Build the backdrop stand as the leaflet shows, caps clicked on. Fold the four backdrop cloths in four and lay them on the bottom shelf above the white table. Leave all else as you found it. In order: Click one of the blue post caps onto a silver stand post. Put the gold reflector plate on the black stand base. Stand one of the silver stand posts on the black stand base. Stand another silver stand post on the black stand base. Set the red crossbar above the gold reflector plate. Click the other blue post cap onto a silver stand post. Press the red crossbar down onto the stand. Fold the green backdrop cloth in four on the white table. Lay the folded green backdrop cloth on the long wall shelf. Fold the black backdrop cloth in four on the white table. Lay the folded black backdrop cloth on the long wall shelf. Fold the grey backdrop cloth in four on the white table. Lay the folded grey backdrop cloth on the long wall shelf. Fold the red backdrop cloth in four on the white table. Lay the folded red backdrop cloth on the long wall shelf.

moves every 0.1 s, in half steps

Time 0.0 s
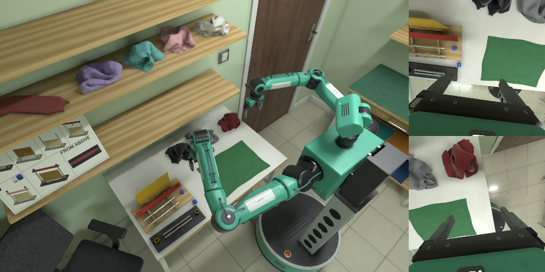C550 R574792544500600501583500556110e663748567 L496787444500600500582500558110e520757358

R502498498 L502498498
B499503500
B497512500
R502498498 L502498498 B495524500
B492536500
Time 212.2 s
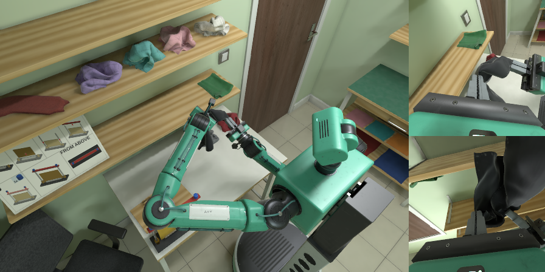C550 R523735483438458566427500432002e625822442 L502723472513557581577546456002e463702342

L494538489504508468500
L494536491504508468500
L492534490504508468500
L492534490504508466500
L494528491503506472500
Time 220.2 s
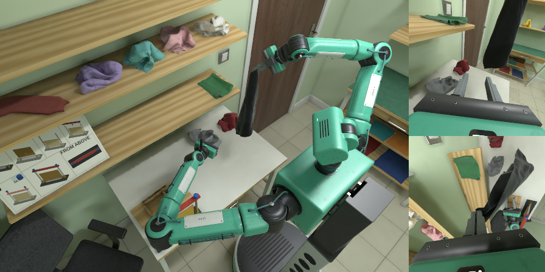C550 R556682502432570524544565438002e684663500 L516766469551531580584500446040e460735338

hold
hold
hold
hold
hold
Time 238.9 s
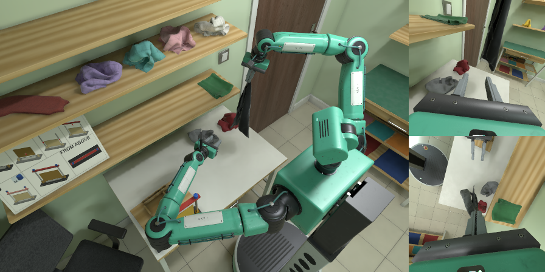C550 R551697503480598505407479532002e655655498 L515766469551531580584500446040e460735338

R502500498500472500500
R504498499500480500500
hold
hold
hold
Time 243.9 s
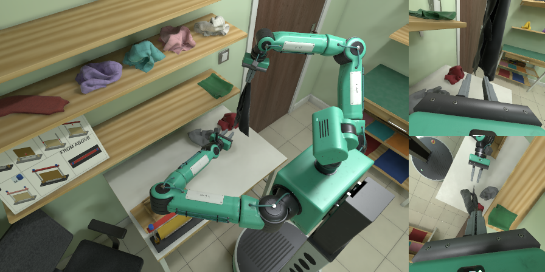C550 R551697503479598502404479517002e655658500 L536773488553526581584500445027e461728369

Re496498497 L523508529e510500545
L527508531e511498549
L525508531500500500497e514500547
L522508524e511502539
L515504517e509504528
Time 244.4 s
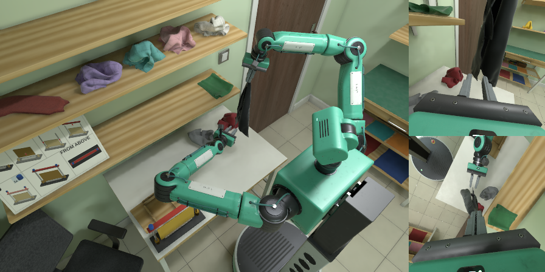C550 R551697503479598502404479517002e655657499 L541776496553526581584499445024e464727380

L509500508e505504515
Le501506506
L502498498e500508502
L502498498500500502476e498508500
Le500508500
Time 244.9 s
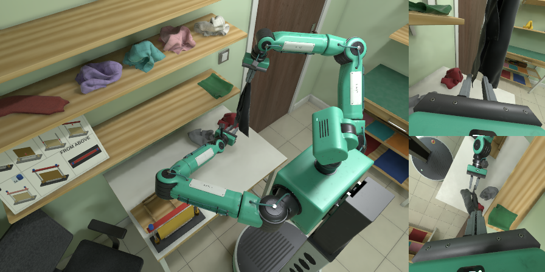C550 R551697503479598502404479517002e655657499 L542776497553526581584500445024e464727382

hold
hold
hold
hold
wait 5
R506504499500494500500 L499496494498500502500
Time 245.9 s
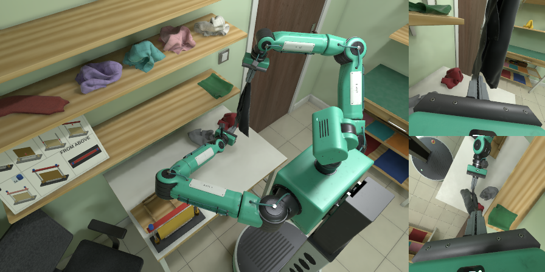C550 R551697503479598502404479517002e655657499 L542776497553527580584500445002e464727382

R510512500502484500500 L496496489495502505500
R516522501502474498500 L492492486490502510500
R520528502502468498500 L491490484487504514500
R522530504502464498500 L489488482485504516500
R522532504504464499500 L487492479485504516500
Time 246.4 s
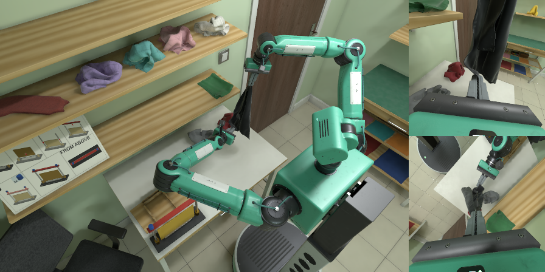C550 R555704505480598499402480491002e658662504 L540774493552540576582502442002e466712382

R522530502504464499500 L486490479485504514500
R522532502502464498500 L487490479485506514500
R520530502502464498500 L487490479485506514500
R520532504504464499500e507522516 L487490479485504516500
R520530504504464499500 L487490479487504516500
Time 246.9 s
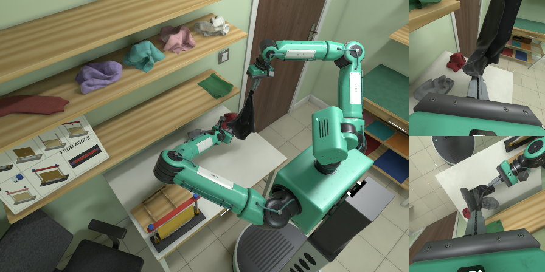C550 R560713506483598496410483460002e662669509 L536773488549556567579505438002e470695382

R522530502502464498500 L489488480487504514500
R522530502502464498500 L487490479485506514500
R520532502504464499500 L486490479485506514500e511474496
R520532504504464499500 L487490479485506514500e509474494
R520530502505464497500 L490490478485504514500e509478496
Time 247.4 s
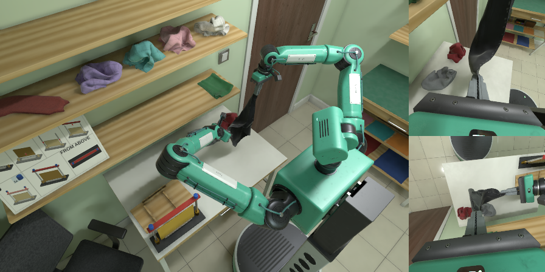C550 R565722507486599494428486432002e665675513 L533771483545569556575506434002e474684380

R522530502503464496500 L490490478485504516500e505486495
R522530502502464498500 L490490478485506516500e501496494
R520532502502464498500 L489490480485506514500e499500496
R520532502504466499500 L491490480485504514500e496504497
R520530500504464499500 L491490480485504514500e496504497
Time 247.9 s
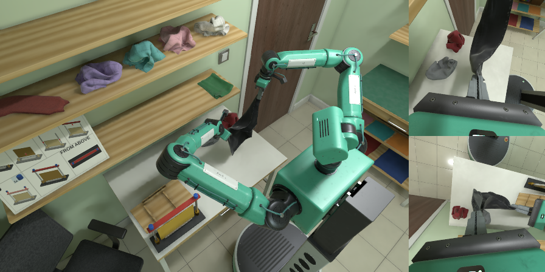C550 R571730508490599494453490413002e668681516 L530769478537582545571506430002e475681378

R523530498504464499500 L492490478485506514500
R523530498502464498500 L492488478487506514500
R521530498502464498500 L494490479487506514500e505492505
R522532500504464499500 L494490479485504514500e501502506
R520532500504466499500 L491490480485504514500e504498509
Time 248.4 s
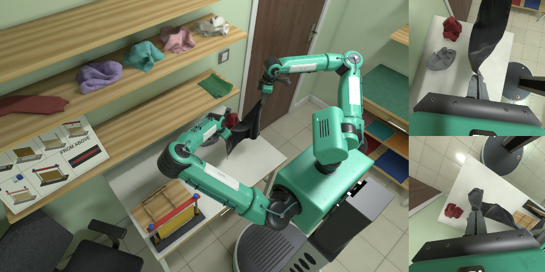C550 R576739509493600494483493402002e672687519 L527766473528591532567506426002e476679378

R521530498502466498500 L491490480485506514500
R521530498502464498500 L494488479485506514500
R523530498504464499500e507516505 L494488479485504516500
R523532498505464497500e509512504 L494488479485504516500
R521530498504464499500 L492490478485506514500
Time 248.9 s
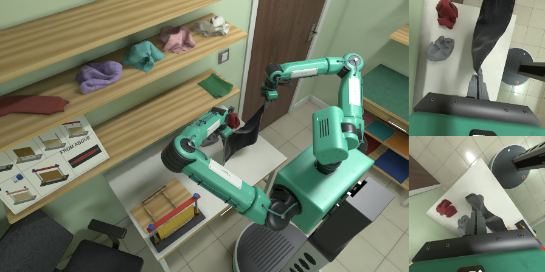C550 R582748509497600496515497401002e675691520 L525764468517597518563504422002e480674380

R521530498502464498500 L492490478485506514500
R520530500502464498500 L489488480487504514500
R520532500504464499500 L491488480485504514500
R521530498504464499500 L492488478485506514500
R519530497502466498500 L494486479485506514500
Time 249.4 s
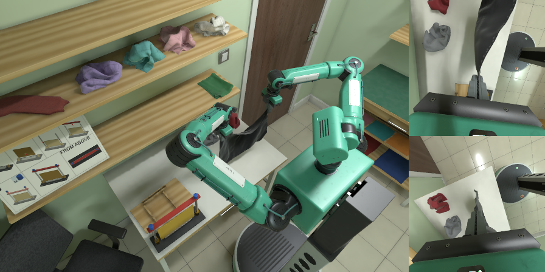C550 R587756509499600498546499411002e679697521 L523761463505600505559501419002e484669382

R516524499502472498500 L495490481490504512500
R513516498502480498500 L496492487492502509500
R507508497502488498500 L497496491e499506508
hold
hold
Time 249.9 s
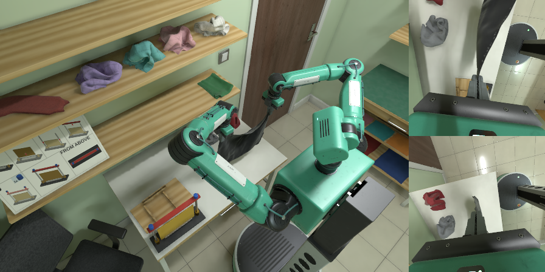C550 R589760509500600500557500418002e680700522 L522760461500600500558500418002e486668383

hold
hold
hold
hold
R499496496
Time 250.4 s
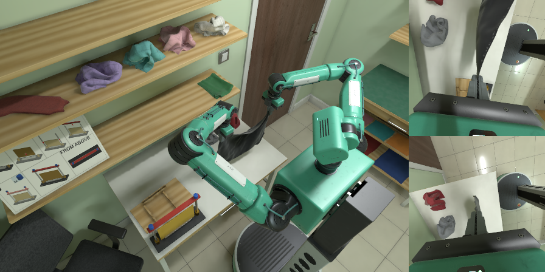C550 R589760509500600500557500418002e680700522 L522760461500600500558500418002e486668383

hold
hold
hold
hold
hold
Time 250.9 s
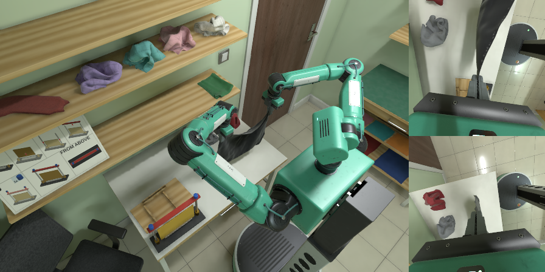C550 R589759509500600500557500418002e680699522 L522760461500600500558500418002e486668383

hold
hold
hold
hold
hold
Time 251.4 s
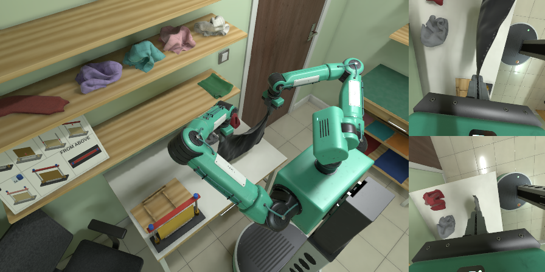C550 R589759509500600500557500418002e680699522 L522760461500600500558500418002e486668383

hold
hold
hold
hold
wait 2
R508512487 L507512485
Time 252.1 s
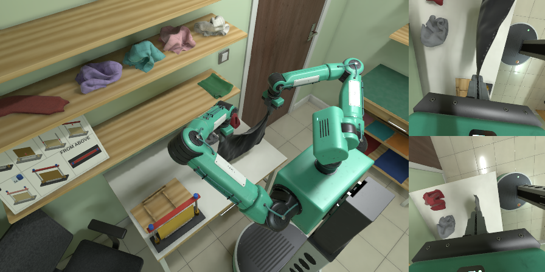C550 R589759509500600500557500418002e680699522 L522760461500600500558500418002e486668383

R517526475e510506500 L513528472
R530544461e516514499 L524546458498502500500e484522501
R535554453e520520500 L530556448e475536504
R540562448e520528502 L532564445500500500500
R538562450e518530503 L530564447
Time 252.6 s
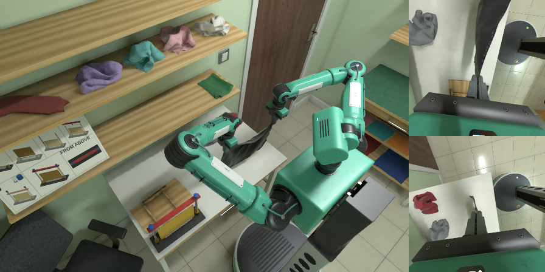C550 R596771500500600500557500418002e685704521 L528772451500600500557500418002e482673383

R532560459e512526502 L527562454e477542514
R524558468e503524505 L521558465e472554517
R512556480e497524506 L510558479e480548521
R506552489e493522507 L504554489e484546521
R498546500e488520508 L498548500e478556518
